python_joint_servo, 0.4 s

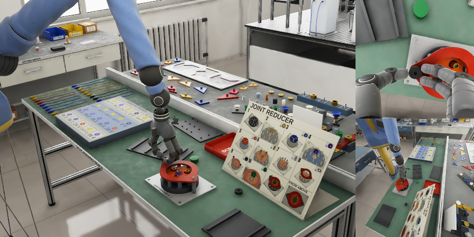R joints -20 133 -75 114 9 15 -140, 175 -864 77, 0 0 -100, -45 -89 0, 25, tips 0 -25 159, 15 23 160, -15 23 160. Torso joints 693. Base. Camera -1157 -1422 905, 85 32 -41, 32 -94 -6
arm.servo_j([-0.344, 2.320, -1.312, 1.996, 0.155, 0.267, -2.449])
arm.gripper.move(0.025)
arm.move_thumb(0.000, -0.025, 0.159)
arm.move_index(0.015, 0.023, 0.160)
arm.move_middle(-0.015, 0.023, 0.160)
torso.move(0.693)
base.move(0.000, 0.000, 0.000)

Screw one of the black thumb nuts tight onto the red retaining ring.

arm.servo_j([-0.357, 2.322, -1.314, 1.996, 0.173, 0.266, -2.581])
arm.gripper.move(0.022)
arm.move_thumb(0.000, -0.026, 0.159)
arm.move_index(0.015, 0.021, 0.159)
arm.move_middle(-0.015, 0.018, 0.160)
